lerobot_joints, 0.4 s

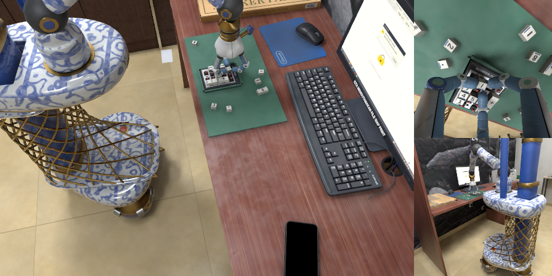R joints -18 49 -28 94 29 45 59, 562 -15 784, 0 0 -100, 14 -99 0, 23, tips 0 -19 133, 16 9 133, -17 10 133. Torso joints 484. Base. Camera 484 -822 1672, -1 52 -85, 100 -5 -4
{"j1.pos": -17.8, "j2.pos": 48.6, "j3.pos": -27.5, "j4.pos": 94.1, "j5.pos": 29.2, "j6.pos": 44.8, "j7.pos": 58.8, "grip.pos": 16, "thumb_x.pos": 0.0, "thumb_y.pos": -19.0, "thumb_z.pos": 132.6, "index_x.pos": 16.5, "index_y.pos": 9.0, "index_z.pos": 133.1, "middle_x.pos": -17.5, "middle_y.pos": 9.7, "middle_z.pos": 133.3, "t1.pos": 484.4, "forward.pos": 0.0, "left.pos": 0.0, "turn_left.pos": 0.0}

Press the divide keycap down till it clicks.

{"j1.pos": -18.1, "j2.pos": 48.0, "j3.pos": -27.8, "j4.pos": 94.1, "j5.pos": 28.9, "j6.pos": 45.4, "j7.pos": 59.1, "grip.pos": 6, "thumb_x.pos": 0.0, "thumb_y.pos": -11.7, "thumb_z.pos": 132.6, "index_x.pos": 9.5, "index_y.pos": 5.3, "index_z.pos": 132.2, "middle_x.pos": -10.1, "middle_y.pos": 5.6, "middle_z.pos": 132.2, "t1.pos": 484.4, "forward.pos": 0.2, "left.pos": 0.0, "turn_left.pos": 0.0}
